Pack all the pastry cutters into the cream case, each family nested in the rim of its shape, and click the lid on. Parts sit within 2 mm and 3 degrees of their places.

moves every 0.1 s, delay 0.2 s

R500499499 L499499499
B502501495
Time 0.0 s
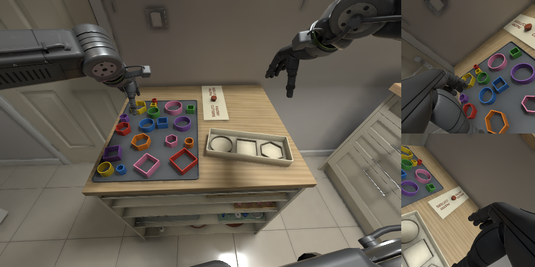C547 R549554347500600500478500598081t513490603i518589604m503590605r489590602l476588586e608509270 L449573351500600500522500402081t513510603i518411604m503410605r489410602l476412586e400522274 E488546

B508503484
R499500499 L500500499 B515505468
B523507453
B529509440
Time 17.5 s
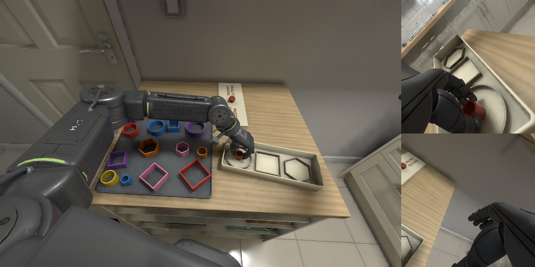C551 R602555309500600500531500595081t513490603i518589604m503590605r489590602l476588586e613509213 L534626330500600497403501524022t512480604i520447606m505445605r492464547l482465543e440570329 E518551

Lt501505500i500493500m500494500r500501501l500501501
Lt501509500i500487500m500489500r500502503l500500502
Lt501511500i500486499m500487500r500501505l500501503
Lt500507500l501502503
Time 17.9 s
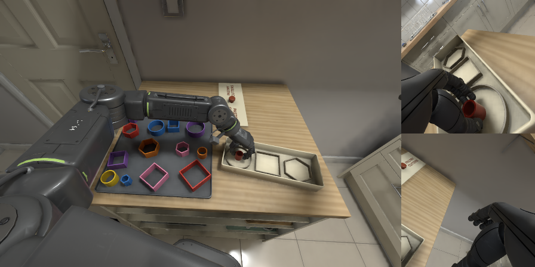C551 R602555309500600500531500595081t513490603i518589604m503590605r489590602l476588586e613509213 L534626330500600497403501524035t512486605i520439606m505438605r492465548l482465544e440570329 E518551

Lt500503500r500500502l501501504
Lr500500502l500501503
L499498499l500500503
L499489499r500500502
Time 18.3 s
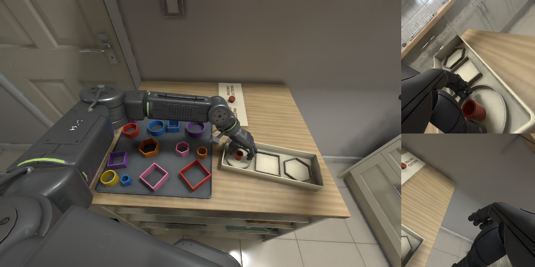C551 R602555309500600500531500595081t513490603i518589604m503590605r489590602l476588586e613509213 L534626330500600497403501524051t512492605i520429605m505429605r492466552l482467548e440570329 E518551

L497479499r500500502
L485472501
L469471502501499500500r500500501
L451477505
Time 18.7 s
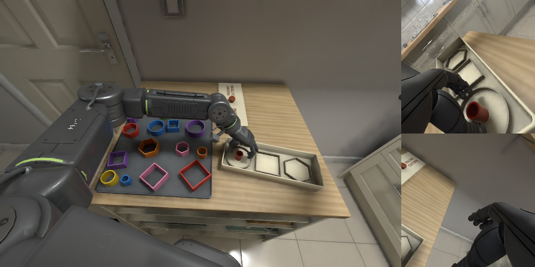C551 R602555309500600500531500595081t513490603i518589604m503590605r489590602l476588586e613509213 L533621330500600497403501524051t512492605i520429605m505429605r492466555l482467550e438567329 E518551

L439485506502498500500
L435494506
L438501506501498500500
L449507504501499500500
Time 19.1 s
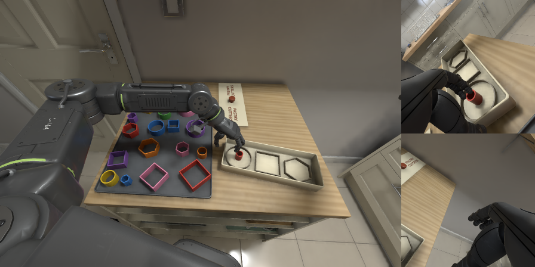C551 R601555309500600500531500595081t513490603i518589604m503590605r489590602l476588586e613509213 L516615332500600499402501522051t512492605i520429605m505429605r492466555l482467550e421564325 E518551

L463510503
L478509501
L490505500500500501500
hold
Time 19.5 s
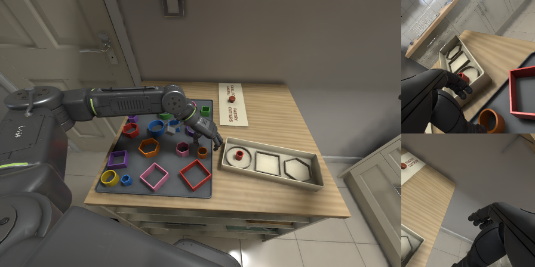C551 R602554309500600500531500595081t513490603i518589604m503590605r489590602l476588586e613509213 L502618333501600500402501521051t512492605i520429605m505429605r492466555l482467550e410565318 E518551

hold
hold
L497506500
L496512500
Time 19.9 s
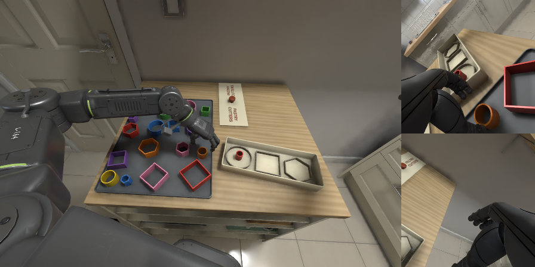C551 R602555309500600500531500595081t513490603i518589604m503590605r489590602l476588586e613509213 L501618334500600500402500521051t512492605i520429605m505429605r492466555l482467550e409565318 E518551

L495518500
L497520500
L498518500
L499514499
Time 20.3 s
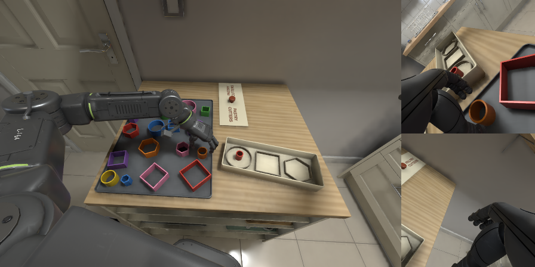C551 R602555309500600500531500595081t513490603i518589604m503590605r489590602l476588586e613509213 L500623334500600500402500521051t512492605i520429605m505429605r492466555l482467550e409567317 E518551

L500508499
hold
hold
L499500499
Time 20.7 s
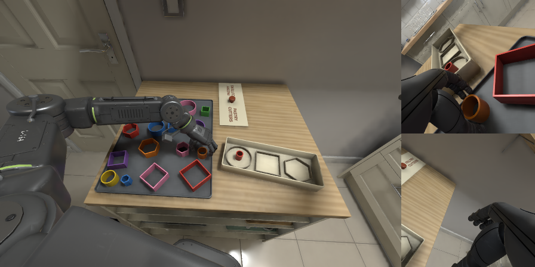C551 R602555309500600500531500595081t513490603i518589604m503590605r489590602l476588586e613509213 L500627334500600500402500521051t512492605i520429605m505429605r492466555l482467550e409569317 E518551

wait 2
Lt500495500i500506500m500505500
hold
Lt500495500i500505500m500505500
Lt500496500i500505500m500505500
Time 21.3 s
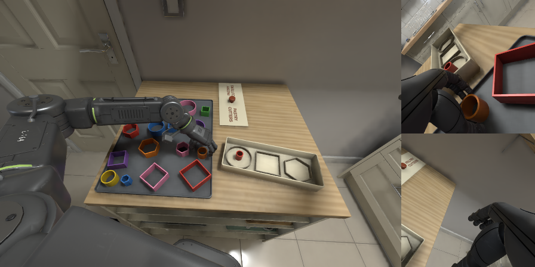C551 R602555309500600500531500595081t513490603i518589604m503590605r489590602l476588586e613509213 L500627334500600500402500521043t512489605i520433605m505433605r492466555l482467550e409569317 E518551

Lt500496500i500505500m501505500
Lt500496500m501505500
Lt500496500i500504500m500505500
Lt500501500i500504500m500505500
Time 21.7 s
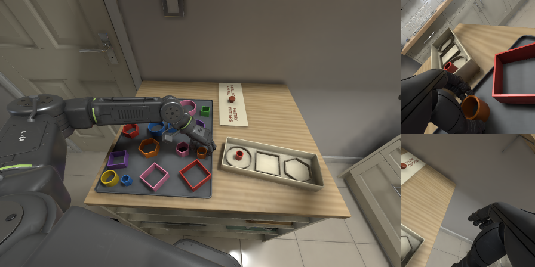C551 R602555309500600500531500595081t513490603i518589604m503590605r489590602l476588586e613509213 L500627334500600500402500521033t513485605i520439605m506439605r492466555l482467550e409569317 E518551

Li500501501m500499500
Lt500494499i499501500m500502499
Lt501487498i499503499m500504498r500500498l500500498
Lt501484497i499505498m500506498l501500498
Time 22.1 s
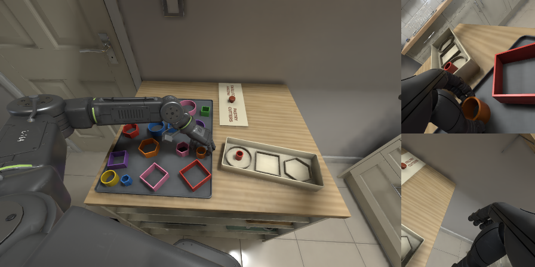C551 R602555309500600500531500595081t513490603i518589604m503590605r489590602l476588586e613509213 L500627334500600500402500521033t512486605i520440606m506440605r492466555l482467550e409569317 E518551

L500495499r500500498
L500486499t501485497i499506499m499507498r500500498l501500498
L502474499r500500498
L507463498t501486497r500500498l500500498
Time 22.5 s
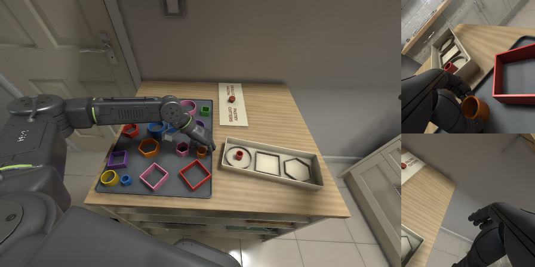C551 R602555309500600500531500595081t513490603i518589604m503590605r489590602l476588586e613509213 L500626334500600500402500521030t513483604i520440605m505440605r492466553l483467548e409568317 E518551

L519461497
L535467495500501500500r500500498l500500498
L548477494500502500500
L556486494500502500500
